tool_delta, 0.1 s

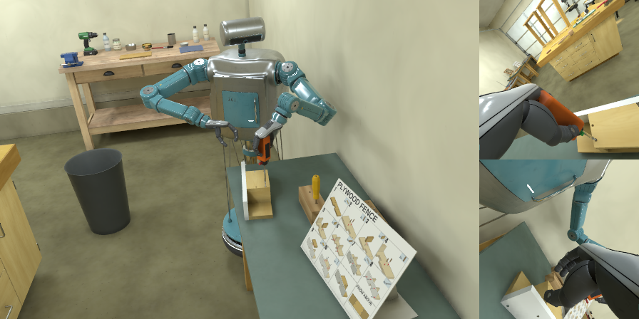R -114 872 1803, 39 81 -43, 90 -43 1, 40, tips 15 20 125, 21 74 125, 4 75 125. L 37 792 1525, -5 100 1, 88 4 47, 34, tips 27 -21 124, 19 -73 125, 3 -68 124. Base. Camera 1055, -4 47 88, 100 8 0

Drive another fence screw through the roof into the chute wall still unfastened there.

R500500500500500500501t500500500i500500500m500499500 L500501508499501500485t500477494i500516496m501506498 B500500500
